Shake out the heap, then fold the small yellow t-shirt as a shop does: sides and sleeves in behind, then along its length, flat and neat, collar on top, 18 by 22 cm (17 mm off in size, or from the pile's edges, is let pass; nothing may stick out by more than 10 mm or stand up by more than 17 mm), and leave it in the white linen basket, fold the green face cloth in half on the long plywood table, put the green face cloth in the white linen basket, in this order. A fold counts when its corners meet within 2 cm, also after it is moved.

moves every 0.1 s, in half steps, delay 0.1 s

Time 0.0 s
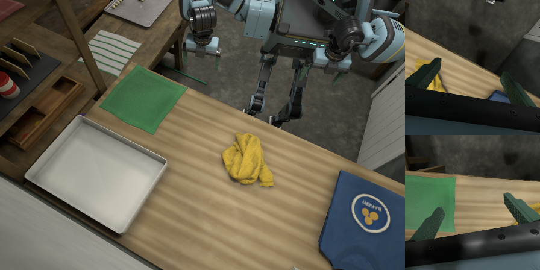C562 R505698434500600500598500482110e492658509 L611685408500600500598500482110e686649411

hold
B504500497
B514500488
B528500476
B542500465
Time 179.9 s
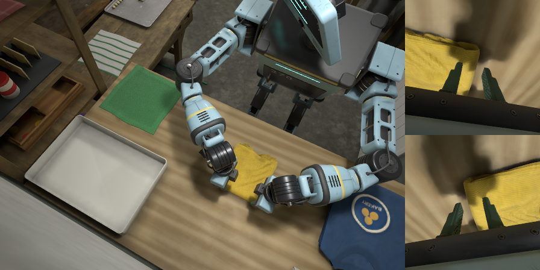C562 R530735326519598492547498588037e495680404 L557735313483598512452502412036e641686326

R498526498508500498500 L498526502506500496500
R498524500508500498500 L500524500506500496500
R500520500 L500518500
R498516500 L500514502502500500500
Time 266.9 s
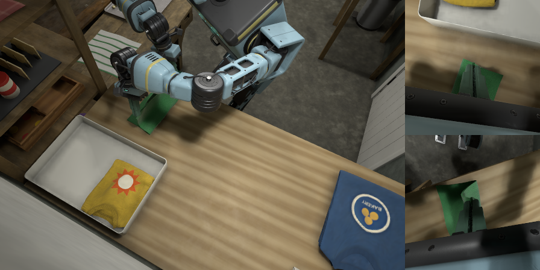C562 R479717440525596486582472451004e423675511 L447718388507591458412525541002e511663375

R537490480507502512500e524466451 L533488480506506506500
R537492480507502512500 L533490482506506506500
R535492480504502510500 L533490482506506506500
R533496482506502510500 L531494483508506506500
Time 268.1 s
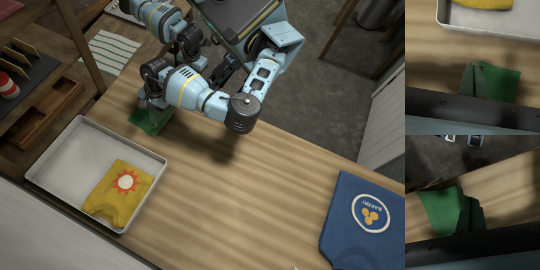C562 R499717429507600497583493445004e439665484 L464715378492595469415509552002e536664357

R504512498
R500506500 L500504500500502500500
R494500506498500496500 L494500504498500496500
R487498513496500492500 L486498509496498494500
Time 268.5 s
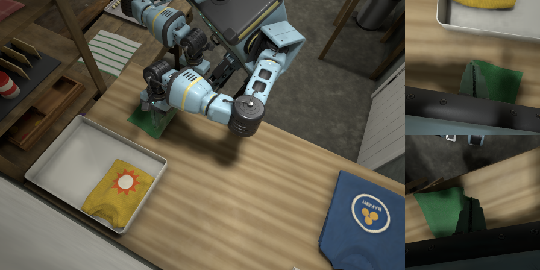C562 R500719428505600497583495445003e441665482 L465717378490595470416508554002e538665356

R475496519493500488500 L475496517494496492500
R467494524495500488500 L467496522492496492500
R465494526495500488500e462506552 L465496524492496492500
R467496526495500488500e464506554 L465496522494498492500
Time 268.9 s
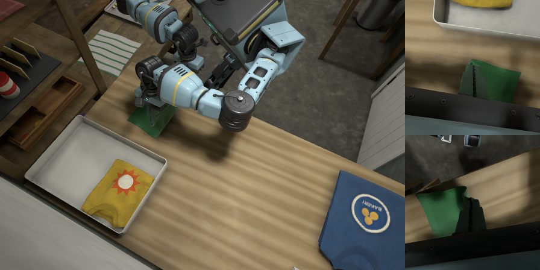C562 R495719432512599493582486445003e434668490 L461716381496594466415515551002e529663361

R469500523496500490500e466516552 L467500522496498492500
R469504523496500490500 L467504522496496492500e454494536
R471510521496500490500 L469510521494496492500
R471510521496500490500 L469512521494498494500
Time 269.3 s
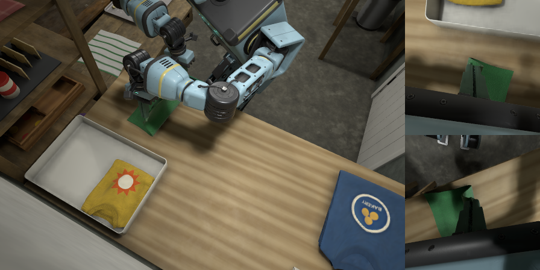C562 R488719437519598489581478446003e427671501 L454717386503593463415522548002e519663368

R471516521496500490500 L469520521494498494500
R471518521496500490500 L469520519494498494500
R473522519496500490500 L471522519494498492500
R473522519496500490500 L473524519494496492500
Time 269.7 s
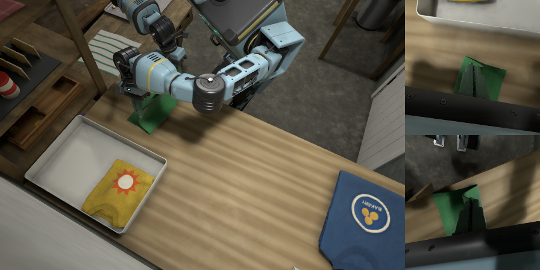C562 R481722442526596486579471447003e422677512 L447720390508591459415528545002e510664376

R475526519496500490500 L473528519496498494500
R475530519496500492500 L473534519496498496500
R477536519496500492500 L475538517496498496500
R479538517496500492500 L477542515496498496500
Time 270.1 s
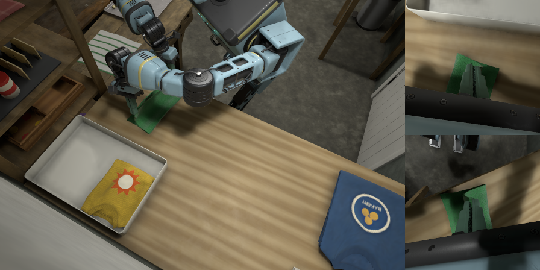C562 R476728446532593482577464448003e420683522 L441726395513589456416534543002e502668385

R481536515498500492500 L479538513496498496500
R485530513498500494500 L482532511496498496500
R490518508 L490518506
L498508502498500500500
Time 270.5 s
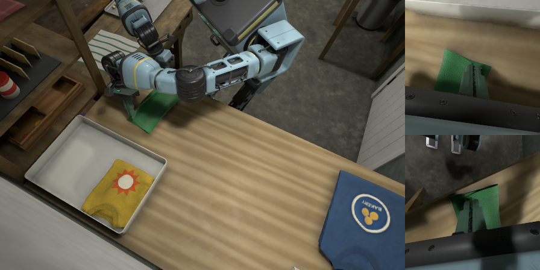C562 R471735449536591480575459449003e419690530 L436734398517587454416538540002e497674392

L500500500
hold
R502496498 L500496498
R508484496502500502500 L506484494502502502500
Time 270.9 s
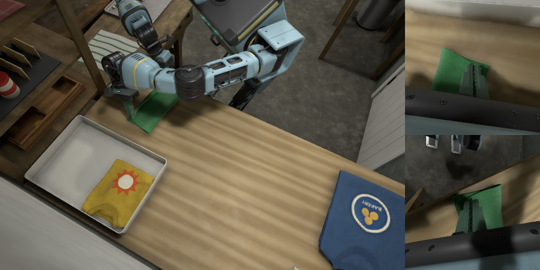C562 R471736450536591480575459449003e419690531 L436735398517587453416538540002e496675393

R514468491504500508500 L516468489504502506500e523468467
R519456487506498510500e502456458 L521456483504502508500e526462457
R523450485506500510500 L523450481504504508500
R523450483506500510500 L525450481506504506500
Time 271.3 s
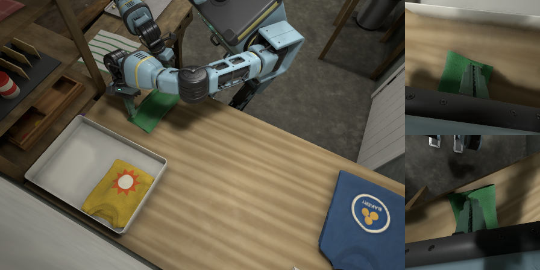C562 R473730448532593482577463448003e419685525 L439729396513588455416534542002e500670388

R525456483506500510500 L529454481506502506500
R527464481504500510500 L531464479504502508500
R531476479505500512500 L533476476504504508500
R537490474507500514500 L539488472506504508500
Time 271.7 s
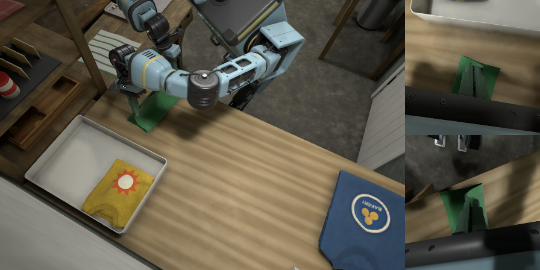C562 R479720444525596486579471446003e422676515 L445719392507591458415527545002e508664378

R541498470509500514500 L545496468508504510500
R547502466509500514500 L551500466511504512500e569498443
R550504464509500516500e548470420 L552502464511506512500e576500445
R551504466509500516500 L553504466511506512500e578504448
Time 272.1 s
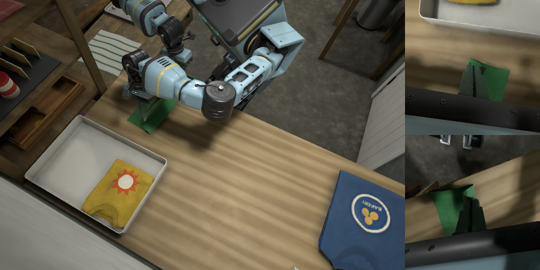C562 R488719437516598491582482445003e428671499 L454718386499593463415519549002e520664367

R545504470507500516500 L547504470511504512500
R539512474505500512500 L541512472506504508500
R535518476502500506500 L535518474504502504500
R531524477502500504500 L533526478502502504500
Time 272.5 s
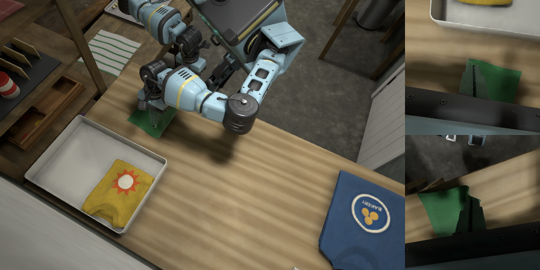C562 R498720430505600497583494444003e439666485 L464719379491595470416509553002e535665357

R529530479502500504500 L531532481502502504500
R527534481502500504500 L527534481502502504500
R523534485502500504500 L523534483502502504500
R518528489502500504500 L516528489502502504500
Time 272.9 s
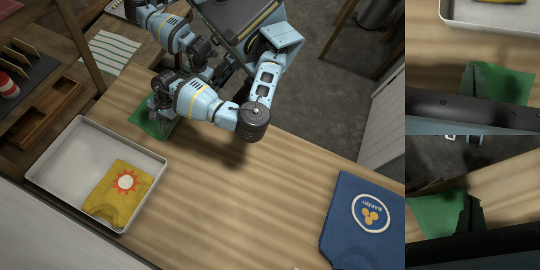C562 R504726425503600498583497444003e445668477 L471726375488595472416506554002e544669353

R512520493502498504500 L512520493502500504500
R504514496 L506512496
R500506500500500500500 L500506498
R494496506498500498500 L490496504498500498500
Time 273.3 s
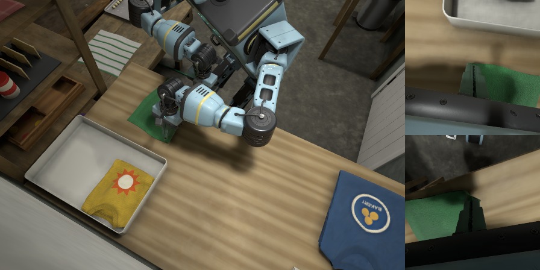C562 R507731424500600500583500445003e449670474 L473730373485595473416503555002e549672352

R485484513498500494500 L482486511498500496500
R473474519498500492500 L473474519496498494500
R467468526498500492500 L465466524496498494500
R463468526496500494500e462484542 L461466526496498494500e443474525
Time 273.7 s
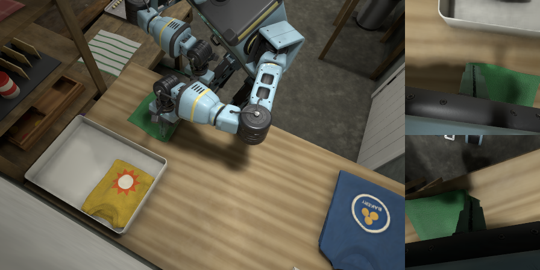C562 R504728426504600498583496445003e444670478 L470728375488595471416506554002e543671353

R463470526498500494500e464484544 L463470526498498492500e449472526
R469474523498500492500 L467476522496498492500e451480526
R471480521496500490500 L471480519494496494500
R475484519496500490500 L473484517494496494500
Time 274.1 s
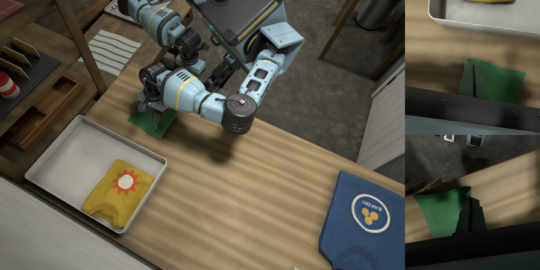C562 R496722431509599495583490445003e436667488 L462721380494595468416512553002e532666359

R475486519496500490500 L473486517494498494500
R475488519496500490500 L473488517494498494500
R475492519496500490500 L473492517494498494500
R475498519496500490500 L473498517496496492500
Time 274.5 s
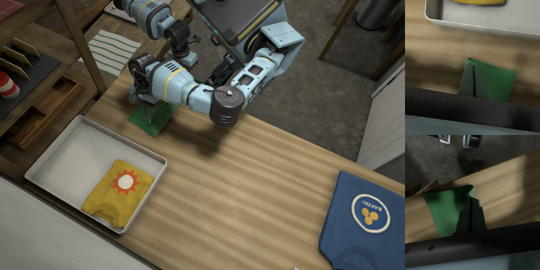C562 R490719436516598491582482446003e430669497 L456718384499593464415518550002e523664365

R473502519496500490500 L473502519496496492500
R473504519496500490500 L471506519494498492500
R473506519496500490500 L471508519494498494500
R475508519496500490500 L473510517494496494500
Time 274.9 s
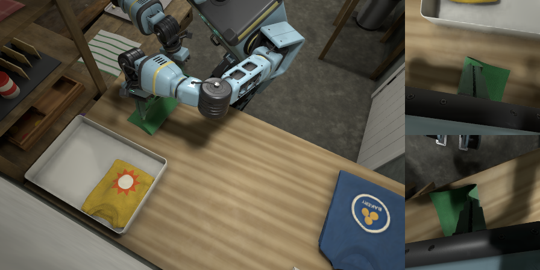C562 R484719440522597487580474446003e425673507 L450718388505592461415525547002e514664372

R477510519496500490500 L475510517494496494500
R477514517496500490500 L475514515494498494500
R479520515496500490500 L477520515494498494500
R481524515496500492500 L479526513496498496500
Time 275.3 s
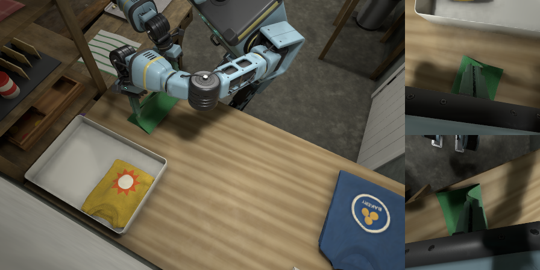C562 R479721444529594484578467447003e421678516 L445720392510590457415530544002e506665380

R481528515498500492500 L481528513496498496500
R483530513498500492500 L481530513496498496500e473514533
R485532513496500494500 L482532511496498496500e473514533
R485532513498500496500 L482532511496500496500
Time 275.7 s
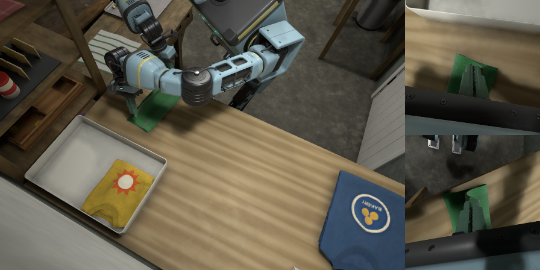C562 R475727447534592481576461448003e420684524 L440726395514588455416535541002e501669386

R484532511498500496500 L484534511498500498500
R486530509 L486532509
R490526508500500498500 L488526507498500498500
R496516504 L494514504
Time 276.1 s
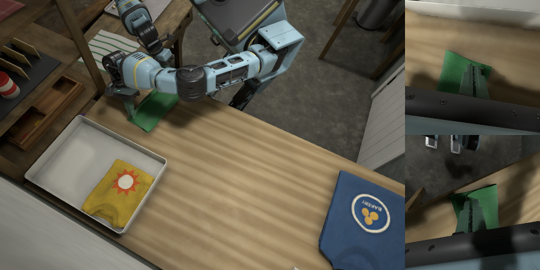C562 R471734449536591479575458449003e419689530 L437733397516587453416537540002e497673392

R498506502500500498500 L498506500
R500500500
hold
R502496500 L502496498500500502500
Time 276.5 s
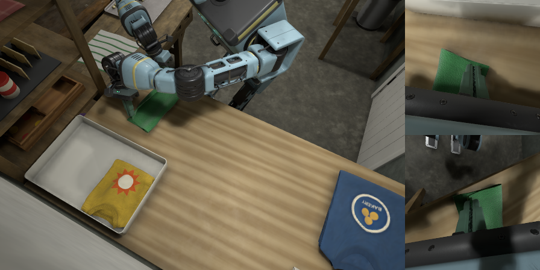C562 R470736450537591479575458449003e419691531 L436735398517587453417538540002e496675393

R512486493502500506500 L512484491502500504500
R523472485506500510500e502464452 L523470483504502506500
R533462478507498512500 L531460477506504508500
R535458476507498512500 L535456474506504510500
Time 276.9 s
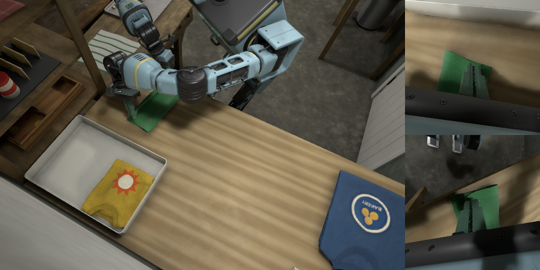C562 R473733448533592481576462448003e419687527 L438732396514588454416535541002e499672388

R537458476507500512500 L537458474506504508500e546468446
R537464474507500512500 L537462474506504508500e548470450
R535472474507500514500 L537468474506504508500
R535478476509500514500 L537474474506504510500
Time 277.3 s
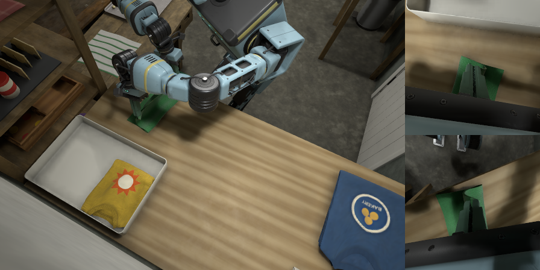C562 R481724443525596486580471447003e422678513 L446724391507590458415528546002e509666377

R535484476509500512500 L537482474508504510500
R533482476507500512500 L537482474508504510500
R533486476507500514500 L535486474506504510500
R535492476507500514500 L535490476506504510500
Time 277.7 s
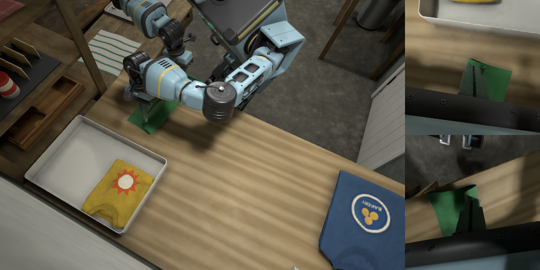C562 R488720437516598491582482445003e428671499 L454719386499593463415519549002e520664367

R537502474504500510500 L537500474506504508500
R539512472504500508500 L539512472506502506500
R539522474504500506500 L539522474504502506500e553510472
R537528474502500506500 L537526474504502506500e553512474
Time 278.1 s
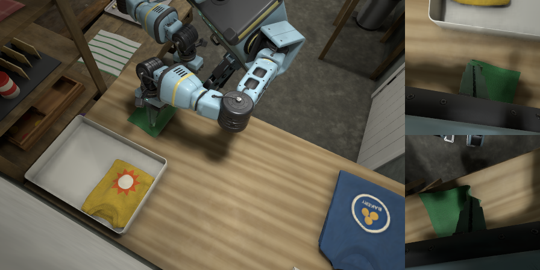C562 R496720431508600495583490445003e436667488 L462719380493594467415512552002e532665359

R529524481502500508500e532498465 L531524479504502506500e547514478
R519518485502500508500 L521520485504502506500e535512484
R510514494502500504500 L510514494504502504500
R502508500 L500508500
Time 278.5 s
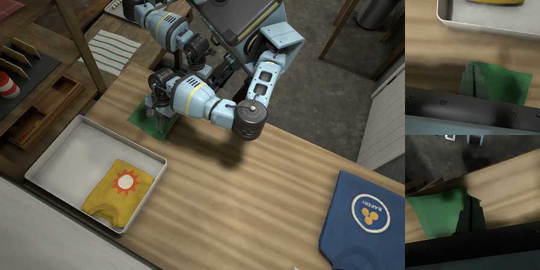C562 R502725427503600498583496445003e443668479 L469724376489595470416507554002e541668354

R490500506498500496500 L490500506498500496500
R483494513496500490500 L482494511494498492500
R471490521495500488500 L469490521494496492500
R461488530495500488500 L459488528494496492500
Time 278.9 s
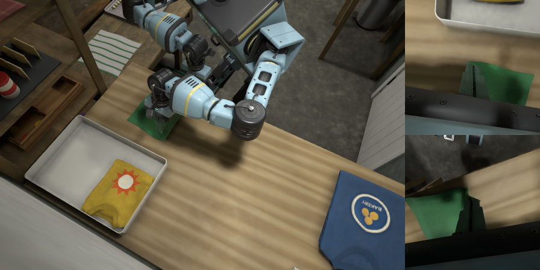C562 R501725428506600496583493444003e441669482 L467725377491595469416509553002e538668356

R457490532495500488500 L455490530494496492500
R459492530493500488500 L457492528494498492500
R463498526493500488500 L461500526494498492500
R467506524495500488500 L465506524492496492500
